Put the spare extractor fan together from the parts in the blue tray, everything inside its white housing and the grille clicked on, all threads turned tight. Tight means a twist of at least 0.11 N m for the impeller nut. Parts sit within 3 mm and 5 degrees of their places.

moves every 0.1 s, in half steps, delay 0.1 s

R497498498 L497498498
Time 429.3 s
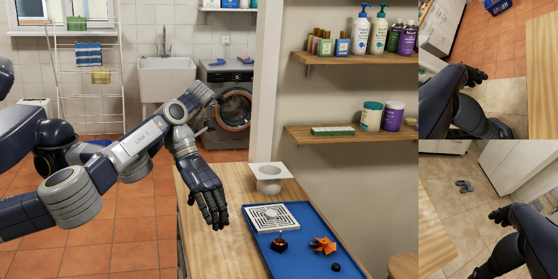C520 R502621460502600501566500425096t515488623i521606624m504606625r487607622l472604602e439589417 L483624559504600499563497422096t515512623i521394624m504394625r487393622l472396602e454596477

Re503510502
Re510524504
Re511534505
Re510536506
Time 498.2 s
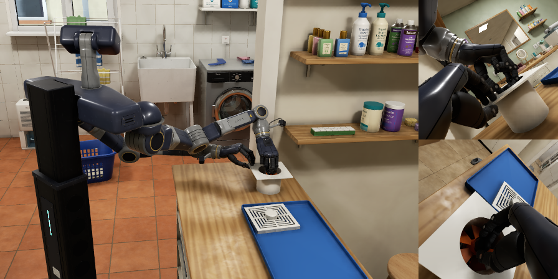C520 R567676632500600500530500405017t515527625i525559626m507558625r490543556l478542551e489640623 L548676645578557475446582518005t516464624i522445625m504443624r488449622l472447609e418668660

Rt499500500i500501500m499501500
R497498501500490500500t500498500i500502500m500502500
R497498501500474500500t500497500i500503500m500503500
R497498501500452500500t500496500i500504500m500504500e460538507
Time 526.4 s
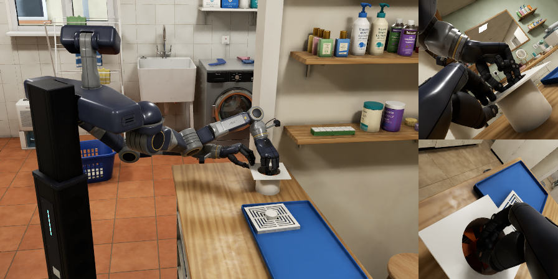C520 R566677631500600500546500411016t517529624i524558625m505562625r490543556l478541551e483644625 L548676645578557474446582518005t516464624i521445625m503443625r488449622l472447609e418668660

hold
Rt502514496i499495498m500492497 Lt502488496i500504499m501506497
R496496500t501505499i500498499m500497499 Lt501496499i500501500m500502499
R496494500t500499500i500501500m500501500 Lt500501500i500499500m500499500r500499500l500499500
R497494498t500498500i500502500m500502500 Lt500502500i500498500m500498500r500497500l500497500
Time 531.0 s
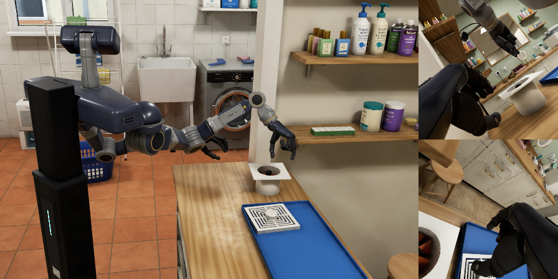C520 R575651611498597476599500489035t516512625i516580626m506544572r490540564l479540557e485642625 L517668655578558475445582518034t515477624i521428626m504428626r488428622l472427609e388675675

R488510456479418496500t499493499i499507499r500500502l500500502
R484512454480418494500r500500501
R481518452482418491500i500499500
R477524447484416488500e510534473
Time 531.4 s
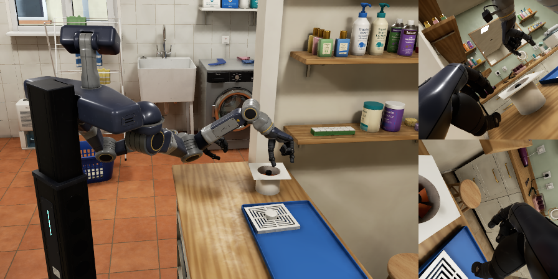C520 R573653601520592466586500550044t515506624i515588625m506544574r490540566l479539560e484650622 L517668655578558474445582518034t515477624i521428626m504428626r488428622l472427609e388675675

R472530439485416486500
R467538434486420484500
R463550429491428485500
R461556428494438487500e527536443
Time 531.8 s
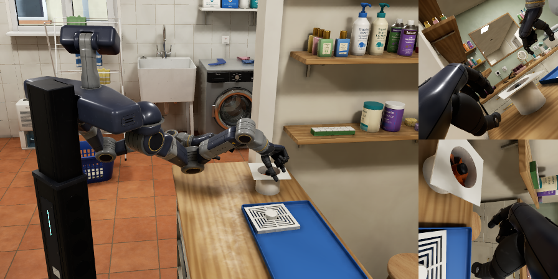C520 R568661588550584478541500591045t515506624i515588625m506544574r490540566l479539560e487659613 L517668655578558475445582518034t515477624i521428626m504428626r488428622l472427609e388675675

R462560433496454491500e517532451
R466562442500470496500
R476560456501484498500
R488552471500494500500
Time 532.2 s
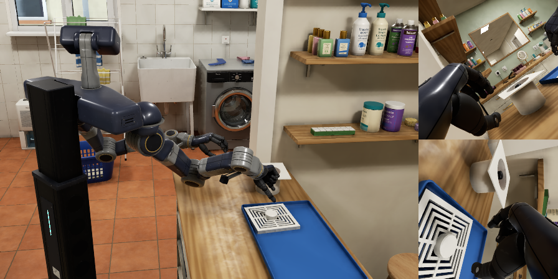C520 R561674575560580493511500599045t515506624i515588625m506544574r490540566l479539560e490667602 L517668655578558475445582518034t515477624i521428626m504428626r488428622l472427609e388675675

R493536486
R495520497
R497508501
hold
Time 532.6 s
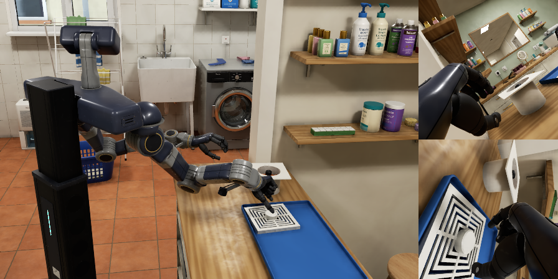C520 R560681572560580494510500600045t515506624i515588625m506544574r490540566l479539560e487671599 L517668655578558475445582518034t515477624i521428626m504428626r488428622l472427609e388675675

hold
R498514499t500505500i500496500
R498528499t500506500i500495500e485506502
R497530501i500495500
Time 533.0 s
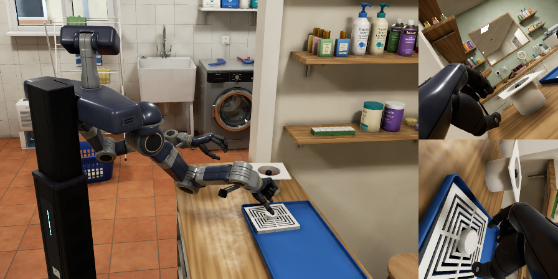C520 R560684572560580494510500599042t515508624i515586625m506544574r490540566l479539560e486672599 L517668655578558475445582518034t515477624i521428626m504428626r488428622l472427609e388675675

R497526501t500505500i500495500
R498518499i500495500
R498512499t500503500i500495500
R497506501t500503500i500495500
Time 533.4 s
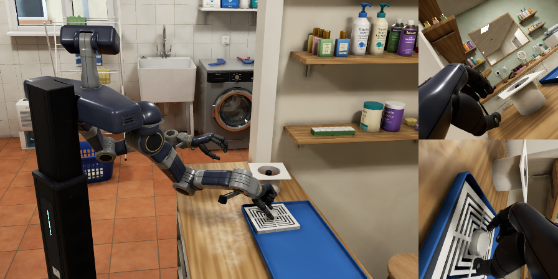C520 R560689572560580494510500599033t515514624i515579625m506544574r490540566l479539560e483674599 L517668655578558475445582518034t515477624i521428626m504428626r488428622l472427609e388675675

R497502501t500504500i500495500
Ri500495500
Rt500504500i500495500
Rt501499500i500495500
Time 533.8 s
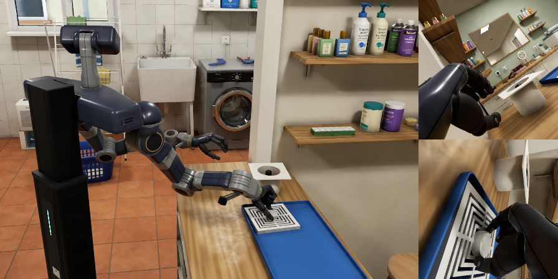C520 R560690572560580494510500599027t515517624i515574626m506544574r490540566l479539560e482674598 L517668655578558475445582518034t515477624i521428626m504428626r488428622l472427609e388675675

Rt500501500i500499500
Rt501507500i501493499m500500499r500500499l500500499
Rt501514498i501488497m500500497r500500497l500500497
Rt501517497i501485496
Rm500500497r500500497l501500497
Rt501517497i502484497m500500497r500500497l501501498
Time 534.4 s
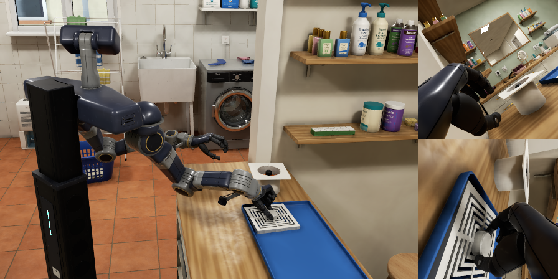C520 R560690572560580494510500599024t515518624i515572625m506544572r490540564l479539557e483674599 L517668655578558475445582518034t515477624i521428626m504428626r488428622l472427609e388675675

Rm500500497r500500497l501501498
Rm500500497r500500497l500500498
Ri502483496m500500497r500500497l500500498
hold
R498496499m500500497r500501497l500501498
R498476503
R499450509m500500497l500501498
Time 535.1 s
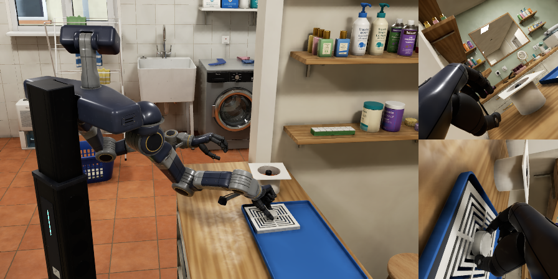C520 R560690572560580494510500599024t515519624i515572626m506544566r490540558l479540553e483674598 L517668655578558475445582518034t515477624i521428626m504428626r488428622l472427609e388675675

R499432521e526472519
R501424536500502500500m500501498r499501499l500501499e522466528
R502422556500504500500e511468535
R502424570500506500500e499470539
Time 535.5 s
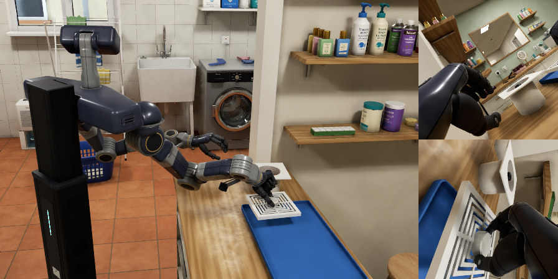C520 R561679576560580494510500599024t515519624i515572626m506544563r491541557l478541551e487669602 L517668655578558475445582518034t515477624i521428626m504428626r488428622l472427609e388675675

R501432579500506500500r500502499e486472544
R504442586500506500500e478474543
R506452591500508500500e471478541
R505460596501508498500e465484539
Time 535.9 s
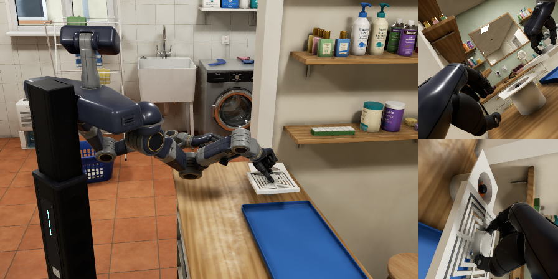C520 R562662594559580491515500599025t515519624i515572626m506545563r490543556l478542551e485662611 L517668655578558475445582518034t515477624i521428626m504428626r488428622l472427609e388675675

R505470600501508498500e461488535
R505482600500508500500e459492526
R504498598500508500500e459500519
R503516588499508497500e459508512
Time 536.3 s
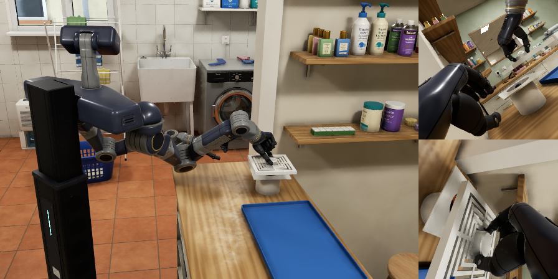C520 R564655616558580487522500598025t515519624i515572626m506545563r490543556l478542551e477659619 L517668655578558475445582518034t515477624i521428626m504428626r488428622l472427609e388675675

R502536563e464518501
R501546536501502498500
R499540513
R499526502
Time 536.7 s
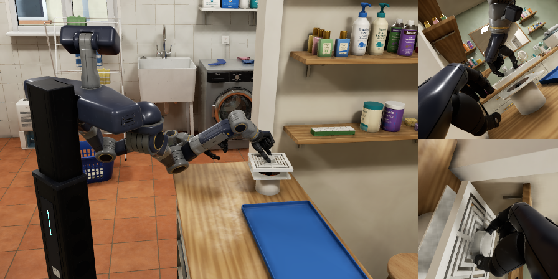C520 R565661631558580484526501597025t515519624i515572626m506545563r490543556l478542551e470662620 L517668655578558475445582518034t515477624i521428626m504428626r488428622l472427609e388675675

R499514497 L497498498
R498506499
R498502499
hold
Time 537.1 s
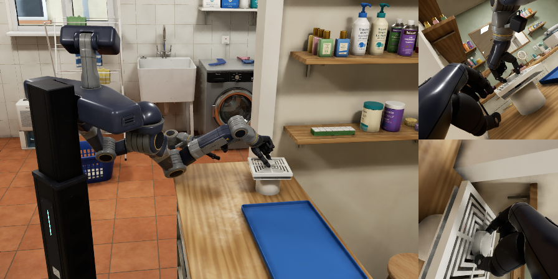C520 R565666632558580484526500597025t515519624i515572626m506545563r490543556l478542551e468665618 L517668655578558475445582518034t515477624i521428626m504428626r488428622l472427609e388675675

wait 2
R497498498
hold
R497502498500498500500
R498506496500496500500
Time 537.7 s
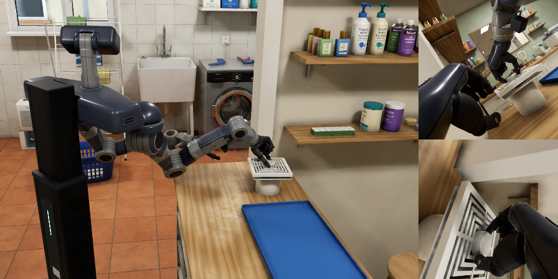C520 R565667632558580484526500597025t515519624i515572626m506545563r490543556l478542551e468665618 L517668655578558475445582518034t515477624i521428626m504428626r488428622l472427609e388675675

R499510497
R499514497
R498512499
R497508501
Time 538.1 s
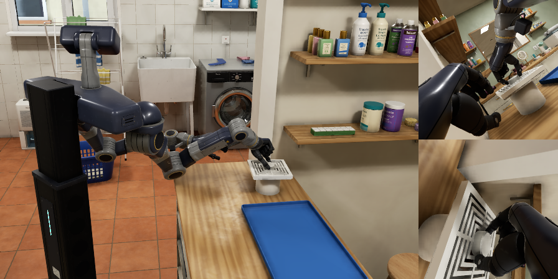C520 R565669631558580485524500597025t515519624i515572626m506545563r490543556l478542551e468666617 L517668655578558475445582518034t515477624i521428626m504428626r488428622l472427609e388675675

R497504498
hold
R498500499
hold
R498500499
R498508499
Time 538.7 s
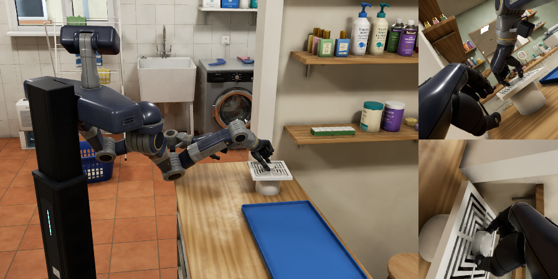C520 R565670631559580485524500597025t514519624i515572625m506545563r490543556l478542551e467667616 L517668655578558475445582518034t515477624i521428626m504428626r488428622l472427609e388675675

R498516499
R498520499
R499526497
R501528498
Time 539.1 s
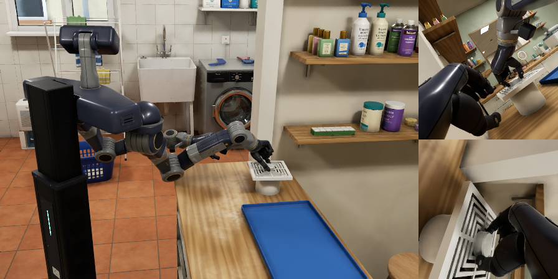C520 R565671631559579486525499597024t512519624i514572625m506545563r490543556l478542551e466668615 L516668655578558475445582518034t515477624i521428626m504428626r488428622l472427609e388675675

R501532498e494504498
hold
hold
hold
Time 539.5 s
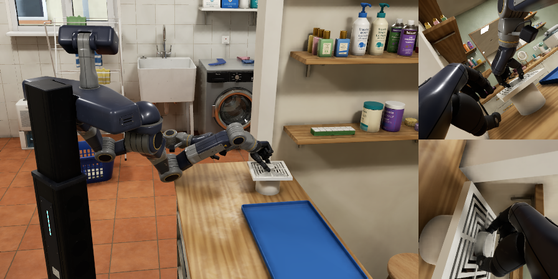C520 R565672632561578486525498597024t511519624i514572625m506545563r490543556l478542551e465668615 L516668655578557475446582518034t515477624i521428626m504428626r488428622l472427609e388675675

R502520497
R502510497
R502502497
R499496497
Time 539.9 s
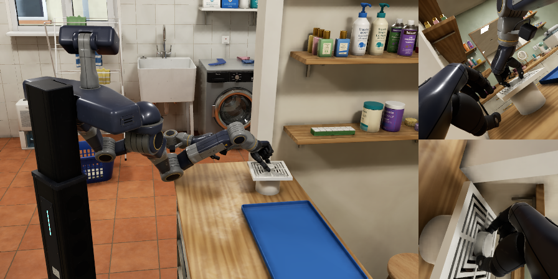C520 R565671632559579486525499597024t512519624i514571625m506545563r490543556l478542551e466668616 L517668655578558474445582518034t515477624i521428626m504428626r488428622l472427609e388675675

R499492497
R499492497
R497492498
Rt500516497
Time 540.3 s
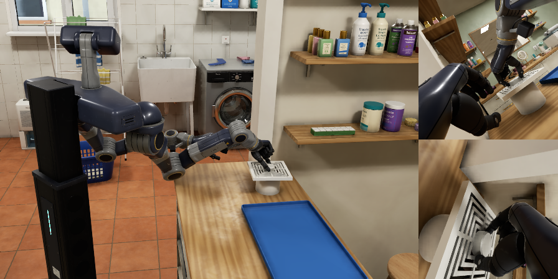C520 R565671631558580485524500597025t515519624i515572625m506545563r490543556l478542551e467667616 L517668655578558475445582518034t515477624i521428626m504428626r488428622l472427609e388675675

hold
hold
R498498499t499508499i501492499
R498500499t501500500i500501500
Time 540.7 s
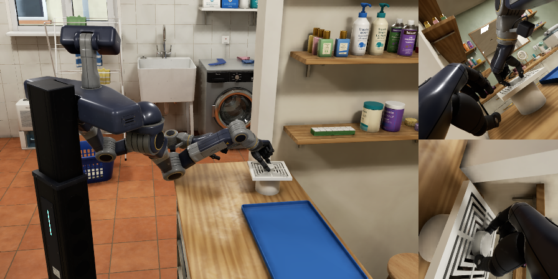C520 R565671631558580485524500597025t515518624i515571625m506545563r490543556l478542551e467667616 L517668655578558475445582518034t515477624i521428626m504428626r488428622l472427609e388675675

Rt500498500i500501500
Rt500497500i500502500
R498494499t500496500i500503500
R498486499t500493500i500509500m500499503r500499502l500499501
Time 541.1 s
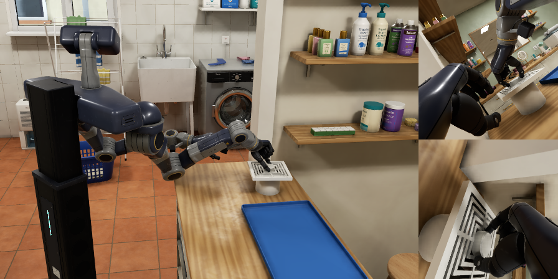C520 R565671631559580485524500597029t515516624i515574626m506545563r490543556l478542551e467667616 L517668655578558475445582518034t515477624i521428626m504428626r488428622l472427609e388675675

R497468498t500496500m500499506r500496503l501497503
R493450496i500505500m500500507r500499505l500499504
R478438486m500500506r500499504l500499503e510470521
R458434476m500500506r500500507l500501504e501474520
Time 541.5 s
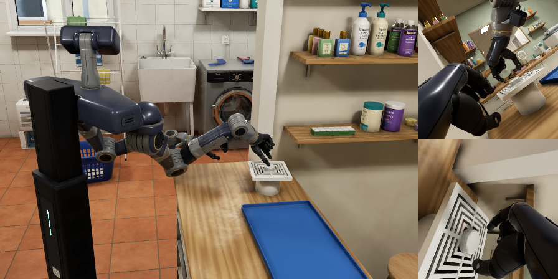C520 R564662631559580485524500597037t515511624i515582626m506544569r490541560l478540554e469664618 L517668655578558475445582518034t515477624i521428626m504428626r488428622l472427609e388675675

R439442466r500499505l501499505e491486513
R430452457r500500504l501499504e487494509
R435462461m500500501e488496507
R447474468r500500501
